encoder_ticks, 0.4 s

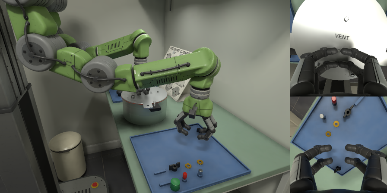R joints 19 3 52 48 133 129 -22, 524 -353 88, -1 1 -100, -72 70 1, 30, tips 18 -23 131, 18 23 130, -18 23 131, -18 -23 130. L joints -32 -14 68 54 125 139 -113, 436 -16 120, 0 3 -100, -2 -100 -3, 7, tips 19 12 132, 18 -11 132, -18 -7 129, -18 8 130. Torso joints 780. Base. Camera 205 -788 465, 28 87 -41, 95 -31 -1
2267,2080,2636,2593,3565,3521,1802,30,18,-23,131,18,23,130,-18,23,131,-18,-23,130,1683,1884,2822,2666,3467,3635,758,7,19,12,132,18,-11,132,-18,-7,129,-18,8,130,780,0,0,2048

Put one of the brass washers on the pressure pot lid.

2306,2183,2486,2547,3659,3361,1859,30,18,-23,131,18,23,130,-18,23,131,-18,-23,130,1712,1855,2867,2676,3457,3670,734,21,19,19,131,18,-18,131,-18,-17,129,-18,18,130,781,0,0,2048
